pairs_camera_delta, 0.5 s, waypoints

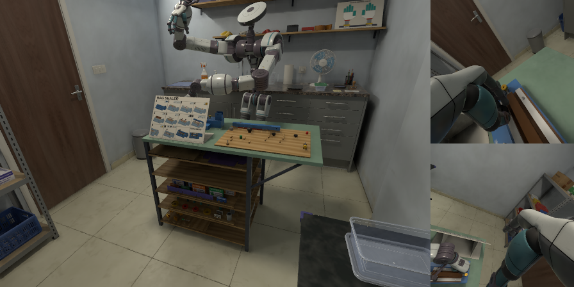R -247 -787 1526, 4 91 41, -62 34 -70, 119, tips 21 -14 152, 30 130 154, 6 130 155. L -219 -232 1702, 4 92 39, 91 13 -39, 15, tips 22 -37 153, 33 -71 154, 9 -74 153. Base. Camera 1395, -4 -91 -41

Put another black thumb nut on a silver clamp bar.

R: position x=-1 y=+0 z=+0 rotation rx=+0.0 ry=+0.0 rz=-0.1 thumb thumb_x=+0 thumb_y=+0 thumb_z=+0 | L: position x=+0 y=+1 z=+0 rotation rx=+1.8 ry=+20.3 rz=+8.8 grip=-14 thumb thumb_x=-1 thumb_y=-12 thumb_z=-3 index index_x=-1 index_y=+4 index_z=-1 middle middle_x=+0 middle_y=+5 middle_z=-2 | base forward=+0 left=+0 turn_left=+0.0
